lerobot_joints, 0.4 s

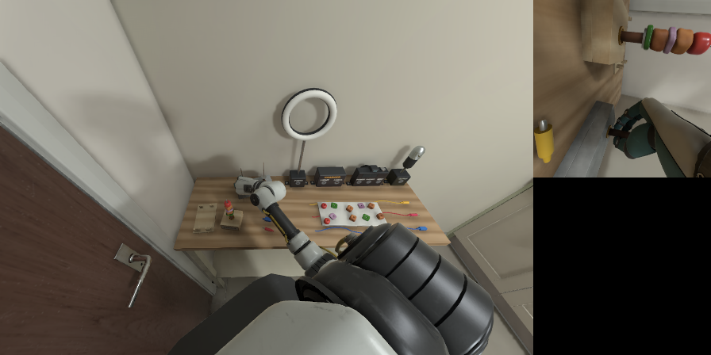R joints 3 12 99 34 -39 -90, 555 -279 63, 76 -35 -54, 44 90 4, 5, tips 15 35 124, 24 57 126, 6 54 124, -10 43 56, -22 42 51. Torso joints 455. Base. Head -36 47. Camera 54 -49 697, 55 -39 -74, -59 -81 0
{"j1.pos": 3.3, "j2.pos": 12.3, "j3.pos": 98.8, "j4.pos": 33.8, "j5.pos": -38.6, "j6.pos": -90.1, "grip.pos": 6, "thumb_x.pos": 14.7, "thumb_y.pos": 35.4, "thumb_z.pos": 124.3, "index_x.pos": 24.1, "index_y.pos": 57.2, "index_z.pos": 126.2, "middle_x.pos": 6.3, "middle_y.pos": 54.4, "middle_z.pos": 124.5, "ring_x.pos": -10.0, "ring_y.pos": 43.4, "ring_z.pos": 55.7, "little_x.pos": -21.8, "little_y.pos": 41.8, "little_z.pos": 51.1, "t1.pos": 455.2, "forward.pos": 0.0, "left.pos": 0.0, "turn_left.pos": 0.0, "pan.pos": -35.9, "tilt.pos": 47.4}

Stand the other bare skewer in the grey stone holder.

{"j1.pos": 3.3, "j2.pos": 12.2, "j3.pos": 98.3, "j4.pos": 34.0, "j5.pos": -38.2, "j6.pos": -90.6, "grip.pos": 0, "thumb_x.pos": 19.1, "thumb_y.pos": 46.7, "thumb_z.pos": 121.3, "index_x.pos": 22.3, "index_y.pos": 47.3, "index_z.pos": 123.1, "middle_x.pos": 6.3, "middle_y.pos": 52.4, "middle_z.pos": 123.5, "ring_x.pos": -10.3, "ring_y.pos": 42.8, "ring_z.pos": 55.9, "little_x.pos": -21.4, "little_y.pos": 41.8, "little_z.pos": 51.1, "t1.pos": 455.2, "forward.pos": 0.1, "left.pos": -0.1, "turn_left.pos": 0.0, "pan.pos": -35.8, "tilt.pos": 47.4}
